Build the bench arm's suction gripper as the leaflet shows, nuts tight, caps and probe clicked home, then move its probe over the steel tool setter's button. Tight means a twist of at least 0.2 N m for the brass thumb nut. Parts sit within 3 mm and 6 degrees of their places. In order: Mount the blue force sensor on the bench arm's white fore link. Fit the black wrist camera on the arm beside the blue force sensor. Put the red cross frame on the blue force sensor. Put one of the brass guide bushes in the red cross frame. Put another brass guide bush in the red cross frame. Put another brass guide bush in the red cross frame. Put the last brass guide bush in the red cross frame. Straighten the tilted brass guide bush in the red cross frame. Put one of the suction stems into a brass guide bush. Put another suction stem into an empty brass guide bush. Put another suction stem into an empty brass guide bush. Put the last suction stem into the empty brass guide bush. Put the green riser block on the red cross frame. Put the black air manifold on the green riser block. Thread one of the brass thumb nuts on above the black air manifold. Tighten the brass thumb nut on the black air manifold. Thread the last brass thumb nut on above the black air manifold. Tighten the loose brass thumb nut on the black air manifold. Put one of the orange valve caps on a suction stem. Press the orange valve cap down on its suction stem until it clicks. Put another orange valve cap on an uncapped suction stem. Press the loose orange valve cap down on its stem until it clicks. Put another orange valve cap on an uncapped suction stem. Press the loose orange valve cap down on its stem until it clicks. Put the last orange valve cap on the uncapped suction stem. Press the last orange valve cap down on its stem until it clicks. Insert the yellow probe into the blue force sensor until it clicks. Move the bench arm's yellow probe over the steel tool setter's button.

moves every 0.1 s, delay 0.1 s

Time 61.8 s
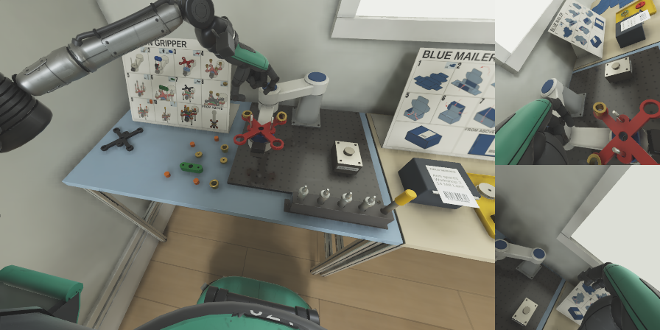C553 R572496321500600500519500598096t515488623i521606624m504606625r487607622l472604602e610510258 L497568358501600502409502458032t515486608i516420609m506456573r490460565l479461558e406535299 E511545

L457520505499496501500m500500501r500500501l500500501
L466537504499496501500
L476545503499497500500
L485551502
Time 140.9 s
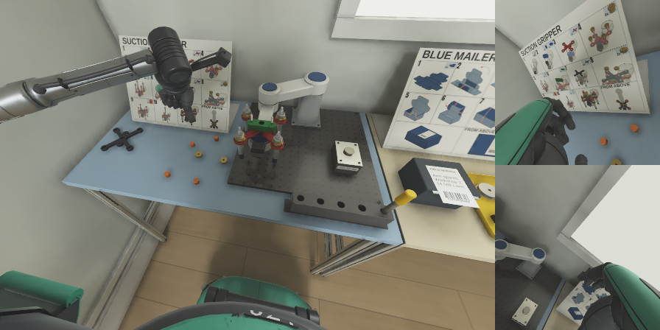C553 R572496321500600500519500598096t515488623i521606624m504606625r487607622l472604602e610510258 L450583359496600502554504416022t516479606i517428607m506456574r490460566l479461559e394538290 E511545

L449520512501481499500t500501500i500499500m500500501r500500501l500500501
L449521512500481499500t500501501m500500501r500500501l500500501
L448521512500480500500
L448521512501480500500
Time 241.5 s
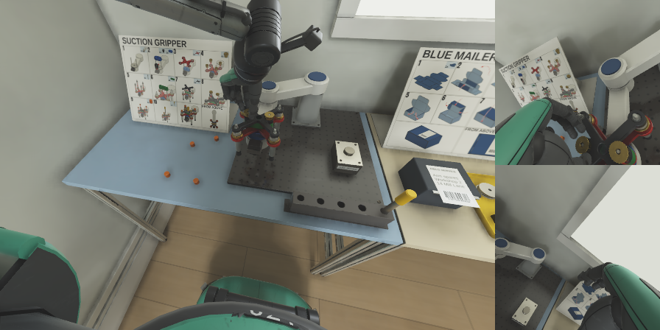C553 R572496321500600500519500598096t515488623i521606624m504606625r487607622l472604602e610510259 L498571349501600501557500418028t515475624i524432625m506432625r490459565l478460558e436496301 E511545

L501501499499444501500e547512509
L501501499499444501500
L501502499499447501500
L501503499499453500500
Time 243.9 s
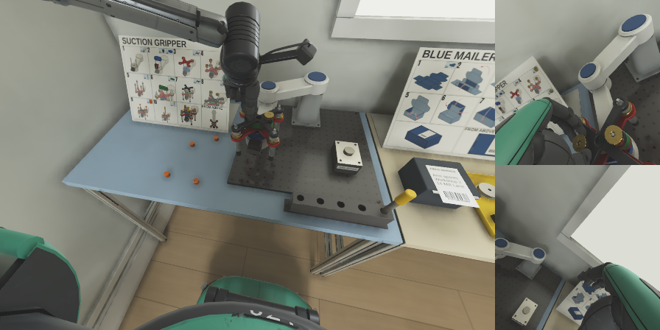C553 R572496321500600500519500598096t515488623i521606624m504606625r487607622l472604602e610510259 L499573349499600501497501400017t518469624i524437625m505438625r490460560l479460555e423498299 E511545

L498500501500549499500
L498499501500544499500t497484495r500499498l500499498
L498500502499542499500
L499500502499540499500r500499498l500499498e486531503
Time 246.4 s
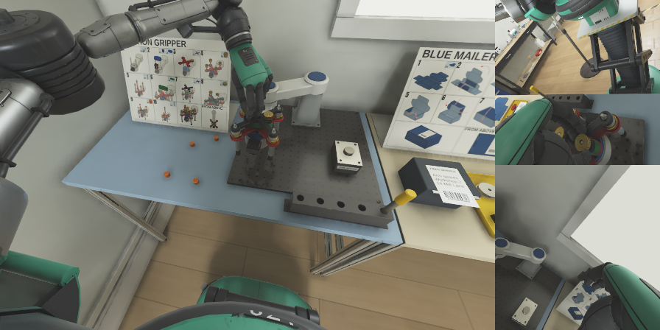C553 R572496321500600500519500598096t515488623i521606624m504606625r487607622l472604602e610510258 L498572350500600501434499575022t516471624i525434625m506435625r490457556l478458551e426525308 E511545

L498499499499444499500i499499500
L499499499500443499500e453489477
L500499499500444499500
L500499499500449498500e475476481
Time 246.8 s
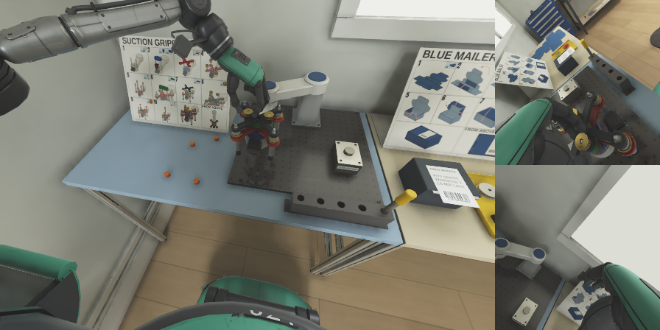C553 R572495321500600500519500598096t515488623i521606624m504606625r487607622l472604602e610510259 L498572350499600501400499504025t516473624i524432625m506433625r490457556l478458551e408520300 E511545

L500499499500454498500m500499500r500501500
L500499499500457499500t500501500r501502503l501501504e496470488
L500501499499458500500r500501503l500501503
L500500499500458500500t499501500r500501506l501502506e507488500
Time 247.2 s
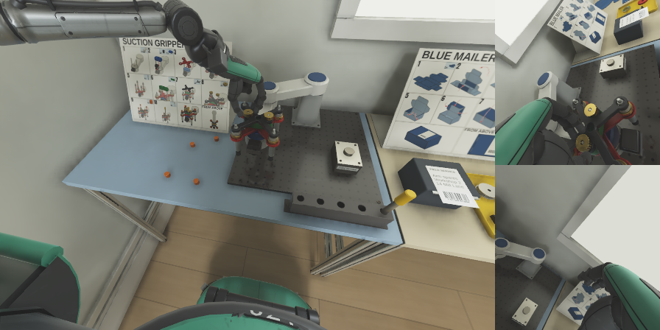C553 R572496321500600500519500598096t515488623i521606624m504606625r487607622l472604602e610510259 L498571350500600501419501442026t516473624i524432625m506432625r490459558l478459553e405509295 E511545

L501500500500454500500l500501503e510503508
L500500500500448500500l500500503
L500500501500445501500r500500502l500500502
L501499501501444501500r500500502
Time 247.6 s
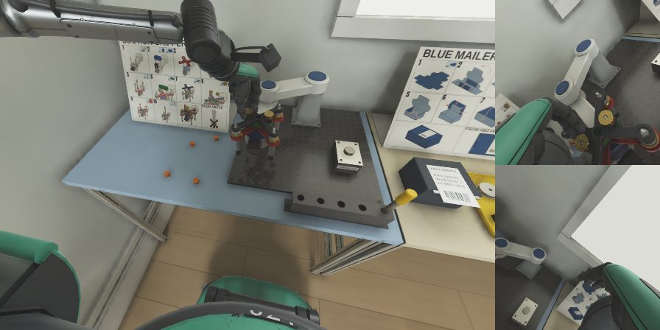C553 R572495321500600500519500598096t515488623i521606624m504606625r487607622l472604602e610510259 L498572349501600500465500406027t515474624i524432625m506432625r490459562l478460557e409509297 E511545

L501500500500444501500r500500502e551490517
L501500500500444501500r500500502l501500501
L501499500500443501500e555494511
L501500499499443501500
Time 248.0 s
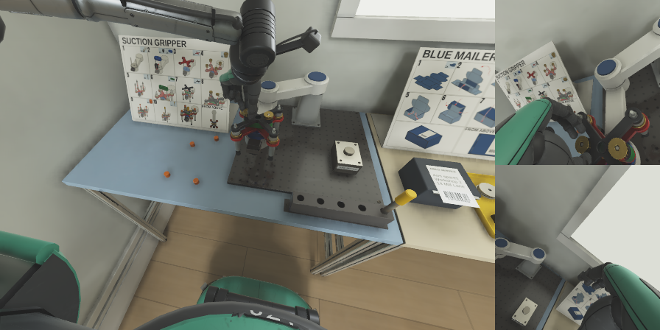C553 R572496321500600500519500598096t515488623i521606624m504606625r487607622l472604602e610510259 L498572349501600501552500414027t515474624i524432625m506432625r490459565l479460559e433505305 E511545

L501500499499444501500e549504506
L500502499499444501500l500501501e546505503
L500502500499448501500
L501501500499455501500e529514502
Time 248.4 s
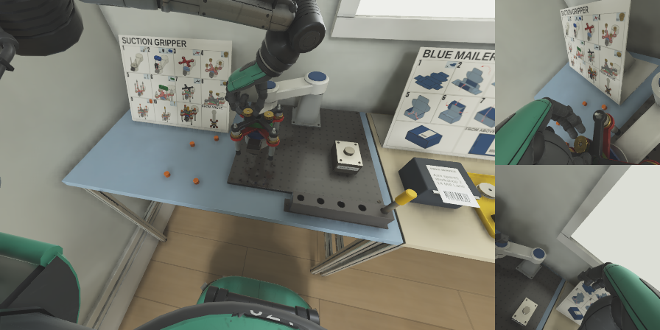C553 R572496321500600500519500598096t515488623i521606624m504606625r487607622l472604602e610510258 L498572349501600501598499479027t515474624i524432625m506432625r490459566l479461559e451507307 E511545

L500502499499470501500
hold
L500500499500498500500
hold
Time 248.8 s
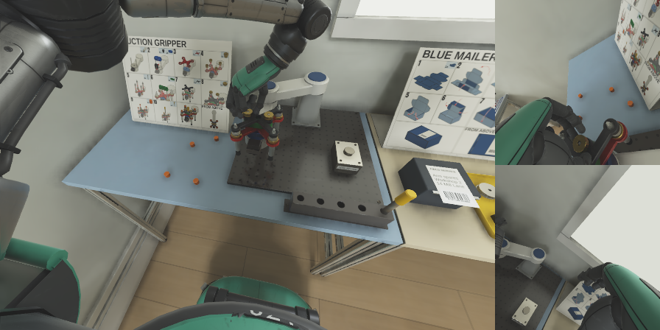C553 R572496321500600500519500598096t515488623i521606624m504606625r487607622l472604602e610510258 L498573349500600500599500514027t515474624i524432625m506432625r490459566l479461560e456510307 E511545

Lm500502500
L500500500500501500500t500496501i500504501m500505500
L500500500500503500500m500505500
L500500500500505500500t500496500i500505500m500506500
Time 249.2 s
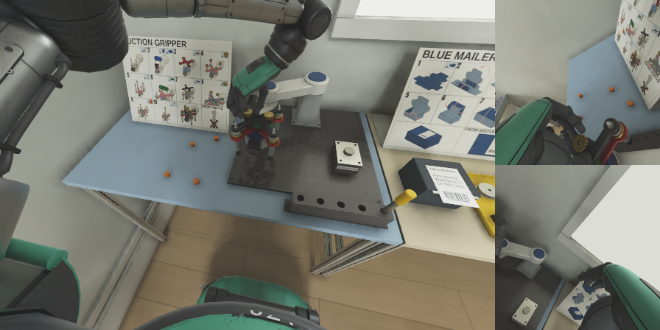C553 R572496321500600500519500598096t515488623i521606624m504606625r487607622l472604602e610510258 L499573349500600500599500513023t515473625i524434626m506435626r490459566l479461560e456510307 E511545

L500500500500507499500t500494499i500507499m500500499
L500500500500514499500t500498499i500503499m500502499
L500500500500524500500t500491498i499505499m500505498r500500499l500499499
L500500499500537500500t501485496i498507498m500509497r500500497l501500497e481484496
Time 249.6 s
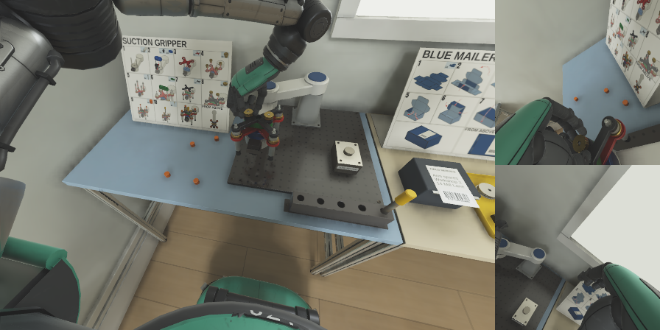C553 R572496321500600500519500598096t515488623i521606624m504606625r487607622l472604602e610510259 L499573349501600500600499501019t515471625i524437626m506435626r490459566l479461560e454509307 E511545

L499500499500550500500
L499500499500558500500t500484495i499508497m499509497r500500497l501499497
L498500500500560500500t500482494i499509497r500500497l501500497e453488491
L498500500500559500500t499481494m499509497
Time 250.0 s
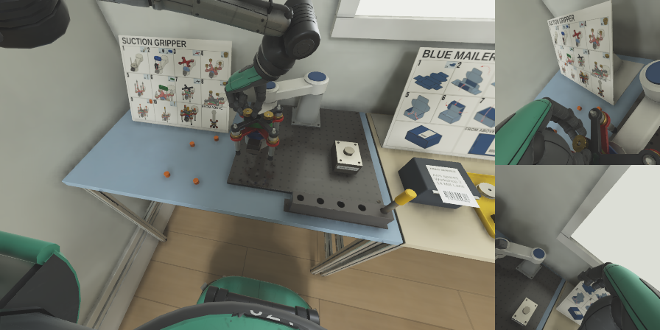C553 R572496321500600500519500598096t515488623i521606624m504606625r487607622l472604602e610510259 L498573349500600500579500438017t517470625i524438626m506437625r490459563l479461557e441503305 E511545

L498500500500559500500m500509496r500500497l500500498
L498500500500560500500l500500498e444508485
L497500500500560500500r500499497l500500498
L497500500500555499500
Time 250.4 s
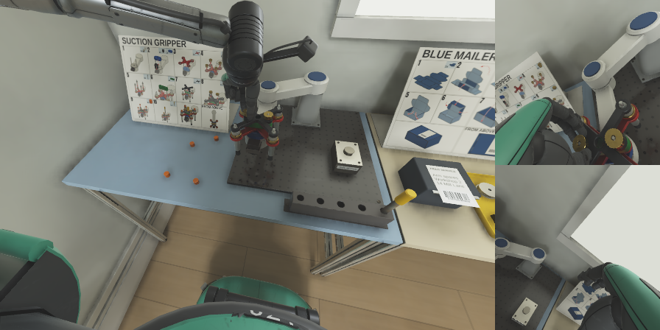C553 R572496321500600500519500598096t515488623i521606624m504606625r487607622l472604602e610510259 L498573349500600500503500400016t517469624i524438625m506438625r490460559l479461554e420503300 E511545

L498500501500549499500t497482493r500499498l500499499e468515488
L498500502500545499500
L498500502500543499500
L498500502500541499500t498482494r499499499l500499499
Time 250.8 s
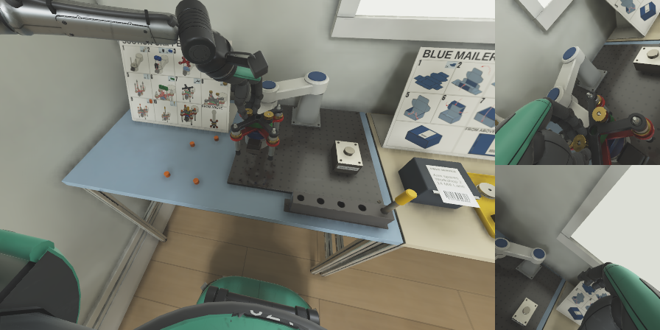C553 R572496321500600500519500598096t515488623i521606624m504606625r487607622l472604602e610510259 L498573349500600501429500430016t517469624i524438625m506437625r490458557l479460552e405511295 E511545

L498500503499541499500
L499500503499544500500
L499500502499547500500
L500500502499551500500
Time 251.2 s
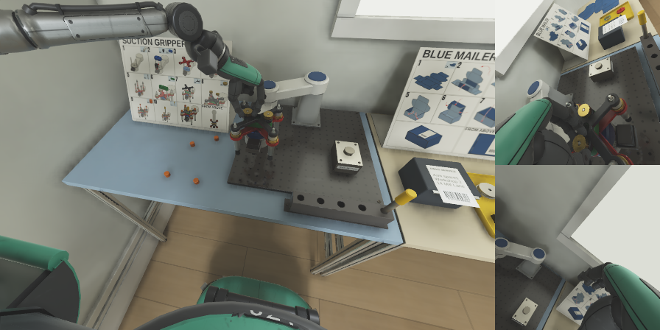C553 R572495321500600500519500598096t515488623i521606624m504606625r487607622l472604602e610510259 L498573350500600502401500485016t516469624i524438625m506437625r490458556l478459551e407521300 E511545

L501500502498556500500e542514523
L501500502498559500500
L502500501499560500500t497482494r500499499l500499500
L502500501499555500500e560505515
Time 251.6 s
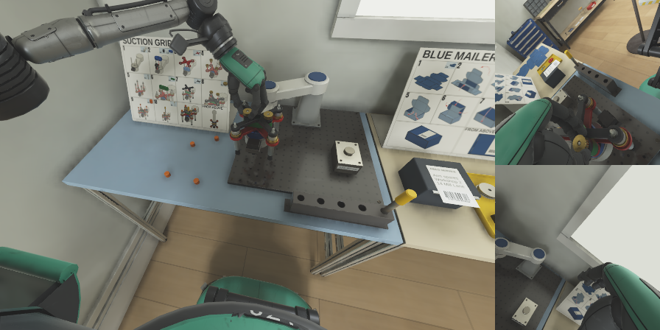C553 R572496321500600500519500598096t515488623i521606624m504606625r487607622l472604602e610510259 L498573350501600501422500562016t517469624i524438625m506437625r490458556l478459551e427526309 E511545

L503500501499548500500
L503499500499533501500
L503499500499515501500
hold
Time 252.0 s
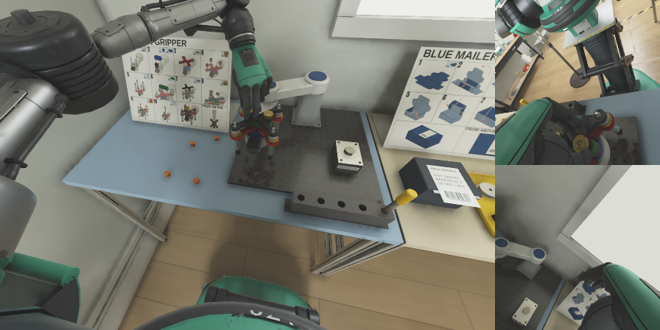C553 R572495321500600500519500598096t515488623i521606624m504606625r487607622l472604602e610510259 L498573350501600500467500594017t516469624i524438625m506437625r490457556l478458551e441527311 E511545

hold
L501499501500499500500t497487496i499506498m500506498
L501498501500496500500t499496499i500502499m500502499
L501498501500486500500t500501500i500499500m500499500e487496499
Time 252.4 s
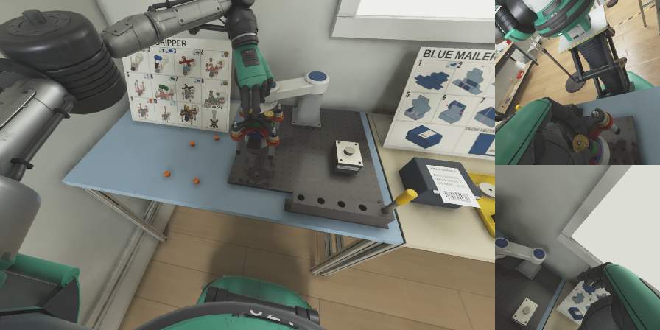C553 R572495321500600500519500598096t515488623i521606624m504606625r487607622l472604602e610510259 L498573350501600500470500595017t516469624i524438625m506437626r490457556l478458551e442527311 E511545

L501497501500475500500t500502500
L500497500500462500500t500503500i499499500m500499500
L499498500499450500500t500503500i499499500m500498500e447498489
L498498500499444500500t500504500i499497500m500496500
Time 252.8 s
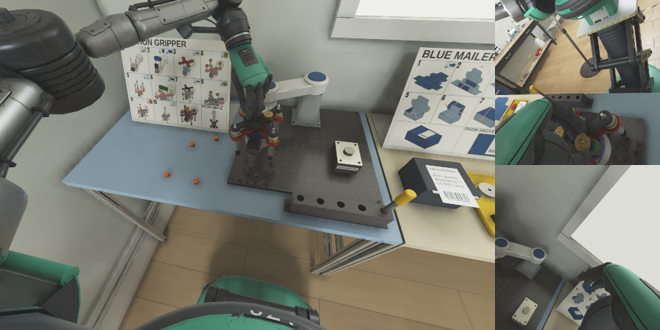C553 R572496321500600500519500598096t515488623i521606624m504606625r487607622l472604602e610510259 L498572350500600501441499581021t516471624i525435626m506435626r490457556l478458551e432526310 E511545

L498498499499443499500t500502500i500498499e446493479
L499499499499443499500i500498499
L500499499499444498500i500500499e464483478
L501499499500449498500e475475481
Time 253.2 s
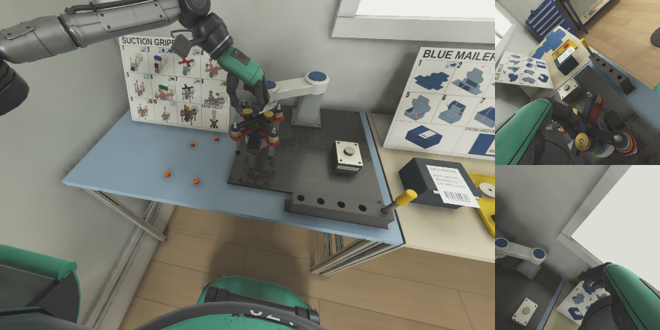C553 R572496321500600500519500598096t515488623i521606624m504606625r487607622l472604602e610510258 L497572350499600501401499514028t516474624i524432625m506432626r490457556l478458551e411523302 E511545

L500498499500454499500r500501502l500500502
L500500499500456499500t499500500r500502506l501502505
L500500499500457499500r500502504l501503505
L500500499500459500500r500503504l501502505e507487500
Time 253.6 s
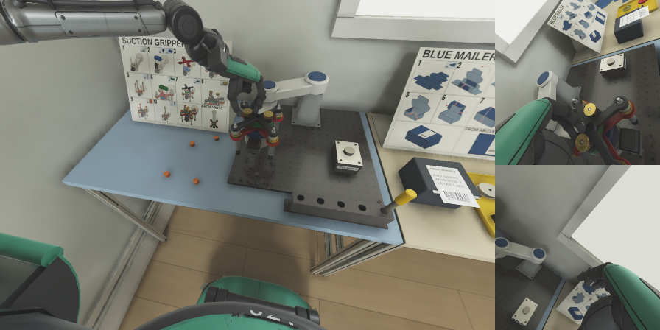C553 R572496321500600500519500598096t515488623i521606624m504606625r487607622l472604602e610510258 L498572350500600501419501441028t516474624i524432625m506431626r490459560l478459554e405511295 E511545

L500499499500455500500r500502504l500500503e512501508
L501500500500449500500l500500502
L501500501500444500500l500500502
L501499501500444501500r500499502l501500501
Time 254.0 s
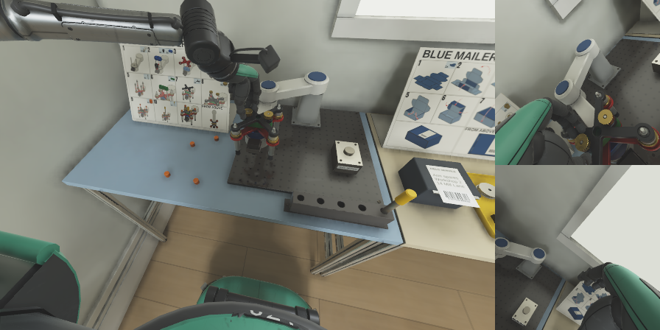C553 R572496321500600500519500598096t515488623i521606624m504606625r487607622l472604602e610510259 L498572349501600500474501403028t515474624i524432625m506431626r490461564l478461558e413509299 E511545

L501499500500444501500l501500501e550490517
L501500500500444501500e553490514
L501500500500444501500e555493511
L501499500499444501500
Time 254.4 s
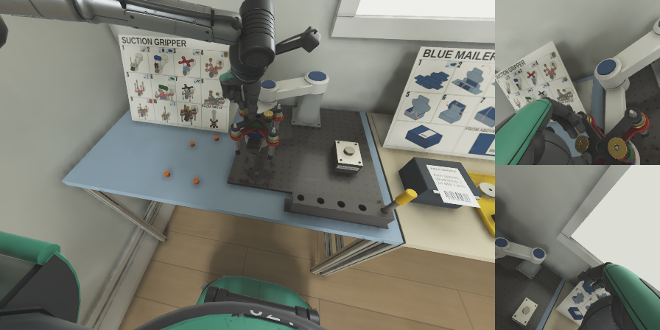C553 R572495321500600500519500598096t515488623i521606624m504606625r487607622l472604602e610510259 L498572350502600501552500414028t515474624i524432625m506431626r490460566l479461559e433505305 E511545

L501501499498444501500e550503506
L501502499498444501500e548502502
L501501499499448501500
L501502499499454501500e530516503
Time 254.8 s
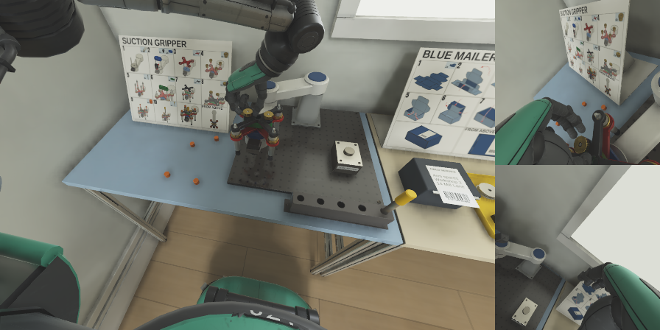C553 R572496321500600500519500598096t515488623i521606624m504606625r487607622l472604602e610510258 L498572350501600501595499469028t515474624i524432625m506431626r490460566l479461560e448506306 E511545

L500501500500470501500
L499501500500487500500
Le502499500
hold
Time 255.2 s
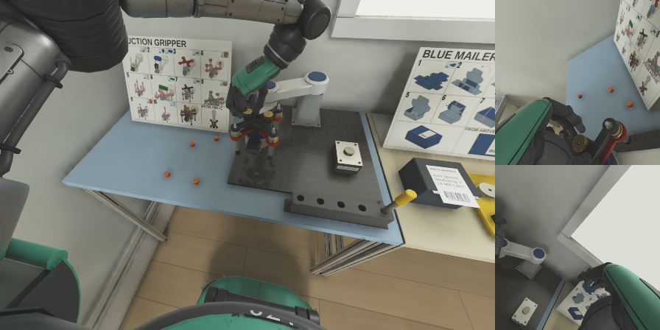C553 R572496321500600500519500598096t515488623i521606624m504606625r487607622l472604602e610510258 L498573350500600500599500514028t515474624i524432625m506431626r490460566l479461560e455510307 E511545

L500499499
hold
hold
hold
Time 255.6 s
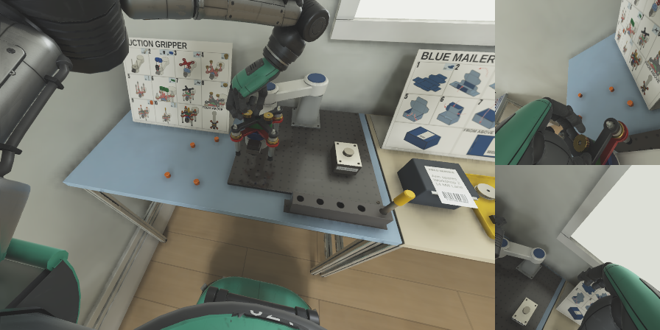C553 R572496322500600500519500598096t515488623i521606624m504606625r487607622l472604602e610510259 L498574350500600500599500514028t515474624i524432625m506431626r490460566l479461560e456511307 E511545

hold
hold
hold
hold
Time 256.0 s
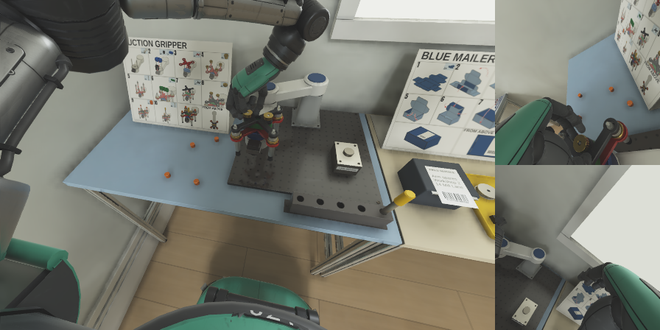C553 R572496322500600500519500598096t515488623i521606624m504606625r487607622l472604602e610510259 L498574350500600500599500514028t515474624i524432625m506431626r490460566l479461560e456510307 E511545

L500500500500502500500i500499500m500502499
L500500500500504500500t500496500i500503500m500506499
L500500500500506500500i500503501m500505500
L500500499500509500500t500496500m500504500
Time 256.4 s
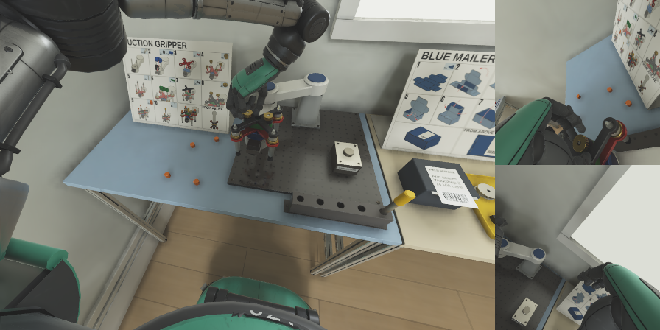C553 R572496322500600500519500598096t515488623i521606624m504606625r487607622l472604602e610510258 L498574350500600500599500511024t515473624i524433625m506435625r490460566l479461560e455510307 E511545

L500500499500517500500t500496500i500504500m500499500
L500500500500527500500t499501500i500506500
L500500500500541500500i500506500e477483495
L499500499500553500500t499497499i499502499m500503499
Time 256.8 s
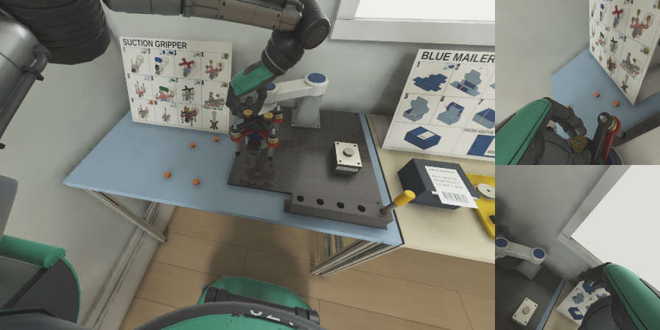C553 R572496322500600500519500598096t515488623i521606624m504606625r487607622l472604602e610510258 L499574350501600500598500480020t516471624i524437626m506434625r490460566l479461560e452508307 E511545

L498500499500558500500t500488497i498504498m500506498r500499498l500500498
L498500498500559500500t499481495i498507497m500509497r500500497l500500497e453488490
L498500499500560500500t500481494i499508497m500508497l501500497
L497501499500560500500i499509497r500500497l501499497
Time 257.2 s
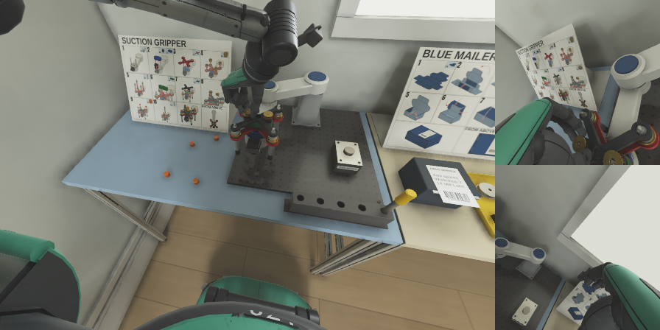C553 R572496321500600500519500598096t515488623i521606624m504606625r487607622l472604602e610510259 L498573350500600500540500408017t518469624i524438625m506437625r490460563l479461557e430500302 E511545

L497501500500560500500t498483494r500500497e444511485
L497501500500559500500l500500498
L497500501500554500500m500508497r500500497l500500498e460515486
L497500501500548499500
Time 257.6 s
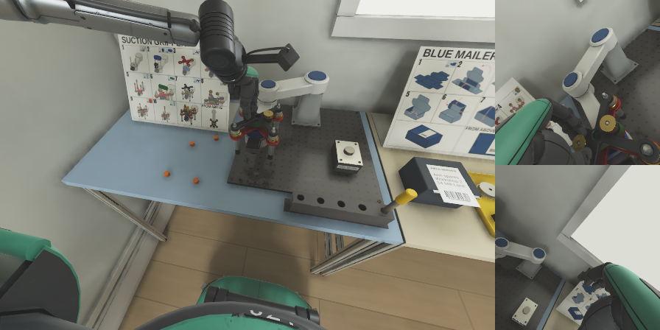C553 R572495321500600500519500598096t515488623i521606624m504606625r487607622l472604602e610510259 L498573349499600500458500409016t519468624i524438625m506436625r490460560l479460554e410506297 E511545

L498500502500544499500t497484495r500499497l500499498
L498500502500542499500
L498500502499541499500
L498500503499542499500t497484495r500499499l500499498
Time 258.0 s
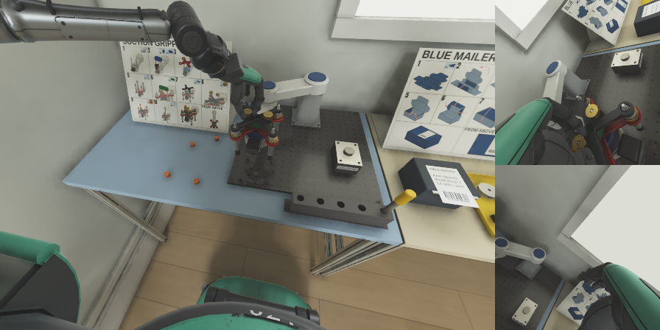C553 R572496321500600500519500598096t515488623i521606624m504606625r487607622l472604602e610510259 L498573350500600501413500452016t518469624i524438625m506436625r490459557l478459552e404514296 E511545

L499500503499545499500
L499500503499548500500
L500500502499552500500t497483494i499507498r499499499
L501500502499557500500e544514523
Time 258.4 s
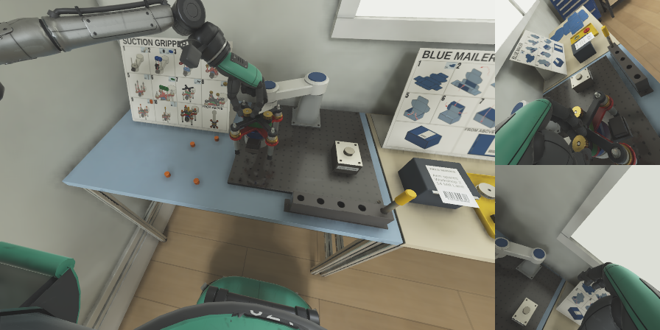C553 R572496321500600500519500598096t515488623i521606624m504606625r487607622l472604602e610510259 L497573350500600501402499519016t518469624i524439625m506437625r490458556l478458551e412524303 E511545

L502500502499560499500
L502500502499560500500e563505519
L503500501499553500500
L503500500499544501500
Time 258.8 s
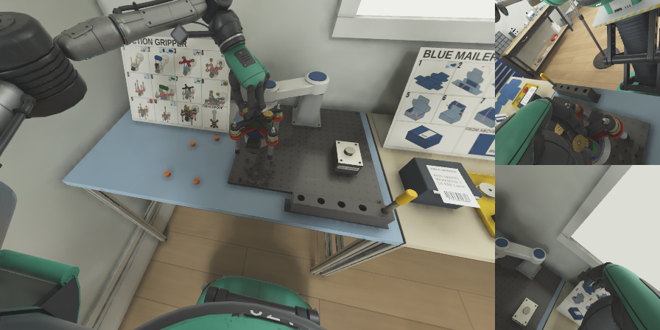C553 R572496321500600500519500598096t515488623i521606624m504606625r487607622l472604602e610510259 L497573350501600501448500585017t518469624i524438625m506437625r490458556l478458551e435526310 E511545

L503500500499527501500
L503499500499511501500
hold
L501499500500500500500
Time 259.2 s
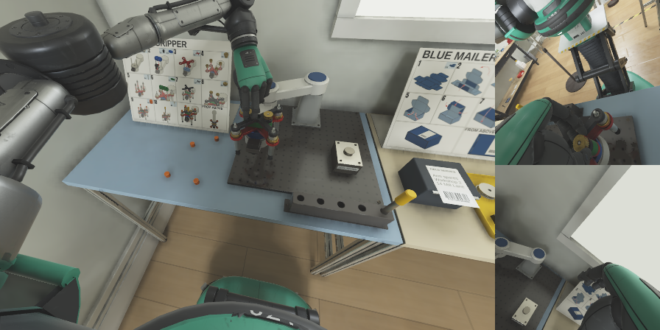C553 R572496321500600500519500598096t515488623i521606624m504606625r487607622l472604602e610510259 L498573350501600500470501595017t518469624i524438625m506436625r490458556l478458551e443527311 E511545

Lt496484494r500499500
L502499500
Lt496487496i499507498m500507497
L502499500500499500500t499495499i499503499m500503499
L502498500500496500500t501500500i500499500m500499500r500501500
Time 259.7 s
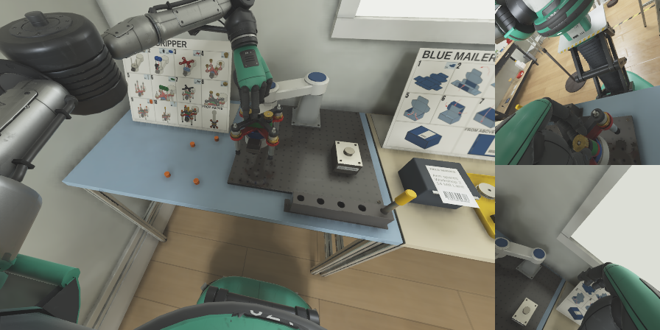C553 R572496321500600500519500598096t515488623i521606624m504606625r487607622l472604602e610510259 L498573350501600500470500595017t518469624i524438625m506436625r490457556l478458551e443527311 E511545

L501498501500488500500t500501500i500498500m500499500e488497499
L501497501500477500500t500501500i500498500m500498500
L500498500500463500500t499502500i500499500m500498500
L499497499500451500500t500503500i500498500m500497500e447495489
